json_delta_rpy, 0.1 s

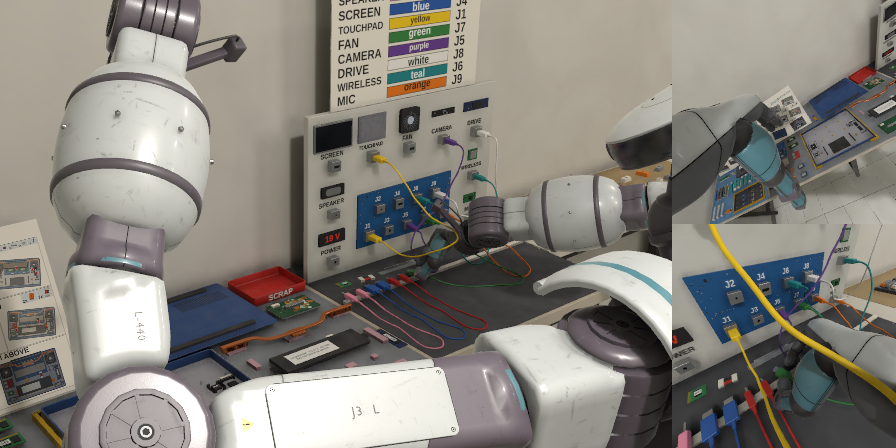R 947 -363 17, 43 38 -82, 65 -76 -2, 13, tips 24 35 134, 26 81 136, 9 54 93. L 609 461 482, 0 0 -100, -100 0 0, 119, tips 21 14 152, 30 -130 154, 6 -130 154. Base. Camera -397 959 887, 72 -58 -38, -63 -78 1

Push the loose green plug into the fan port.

{"right": {"position": {"x": 0.0, "y": 0.6, "z": -3.7}, "grip": 0.10}}
